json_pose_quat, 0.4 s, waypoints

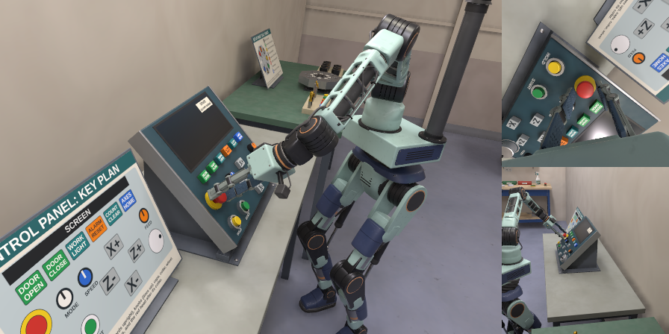R 684 210 971, 54 -46 -70, 84 33 43, 49. Base. Camera 991 962 1480, -39 -79 -47, -91 40 9
{"arm": {"position": [0.684, 0.210, 0.971], "rotation": [0.386, 0.578, 0.719, -0.013], "gripper": 0.049}, "base": [0.000, 0.000, 0.000]}

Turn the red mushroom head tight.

{"arm": {"rotation": [0.370, 0.396, 0.835, -0.102], "gripper": 0.027}}
